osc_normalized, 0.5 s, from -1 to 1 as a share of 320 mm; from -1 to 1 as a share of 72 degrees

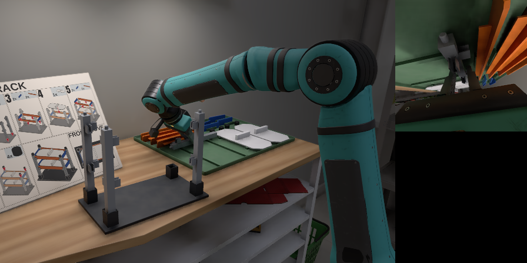R 650 -388 28, -26 -59 -77, 92 -40 0, 25. Camera 220 653 446, 34 -88 -33, -93 -38 4

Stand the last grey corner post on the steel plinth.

[-0.001, 0.003, 0.051, 0.000, 0.000, 0.000, 1.00]
